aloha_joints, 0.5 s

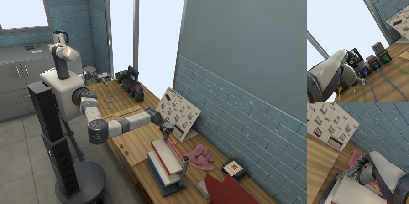R joints 75 119 -80 107 88 -46 13, 349 -640 271, 5 -2 -100, 93 -35 5, 13, tips 16 32 123, 23 60 124, 5 59 124, -10 44 56, -22 42 51. L joints 8 42 -9 112 54 -34 -4, 587 242 192, 53 -31 -79, -73 32 -61, 70, tips 15 -5 125, 24 -89 126, 7 -89 125, -10 -40 66, -22 -39 60. Torso joints 743. Base. Camera -458 -1179 1176, 64 52 -57, 67 -74 6
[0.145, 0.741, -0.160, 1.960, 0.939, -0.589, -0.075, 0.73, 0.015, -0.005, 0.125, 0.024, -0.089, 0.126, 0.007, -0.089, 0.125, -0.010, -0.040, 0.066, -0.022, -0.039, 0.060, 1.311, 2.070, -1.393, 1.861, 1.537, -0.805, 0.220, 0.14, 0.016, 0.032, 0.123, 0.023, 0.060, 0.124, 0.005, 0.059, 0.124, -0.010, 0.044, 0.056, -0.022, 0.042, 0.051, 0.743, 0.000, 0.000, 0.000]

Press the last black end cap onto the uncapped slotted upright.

[0.144, 0.741, -0.161, 1.959, 0.939, -0.588, -0.076, 0.72, 0.015, -0.004, 0.125, 0.024, -0.089, 0.126, 0.007, -0.089, 0.125, -0.010, -0.040, 0.066, -0.021, -0.039, 0.060, 1.302, 2.053, -1.450, 1.843, 1.528, -0.755, 0.219, 0.00, 0.022, 0.077, 0.097, 0.020, 0.038, 0.114, 0.004, 0.037, 0.111, -0.010, 0.043, 0.056, -0.022, 0.042, 0.051, 0.742, 0.000, 0.000, 0.000]
